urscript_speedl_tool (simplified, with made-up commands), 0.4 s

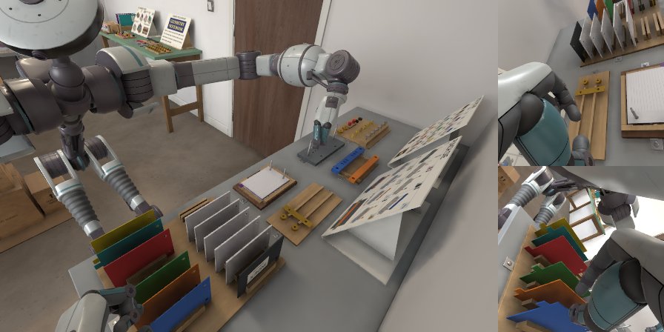R -152 443 144, 32 83 46, -53 -25 81, 5, tips 21 40 153, 24 76 155, 9 55 93. L 255 423 677, 0 100 0, 30 0 95, 12, tips 24 -35 133, 26 -81 135, 8 -54 93. Base. Camera 584, 4 62 79, 100 -6 0

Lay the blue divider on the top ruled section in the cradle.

right: speedl(in_tool([0.013, -0.009, 0.026, 0.00, 0.00, 0.00]), a=5)
right: rq_move(244)
right: set_thumb([0.000, 0.000, 0.000])
right: set_index([0.000, 0.000, 0.000])
right: set_middle([0.000, 0.000, 0.000])
left: speedl(in_tool([0.000, 0.000, 0.000, 0.00, 0.00, 0.00]), a=5)
left: rq_move(229)
left: set_thumb([0.000, 0.000, 0.000])
left: set_index([0.000, 0.000, 0.000])
left: set_middle([0.000, 0.000, 0.000])
set_base([0.000, 0.000, 0.000])
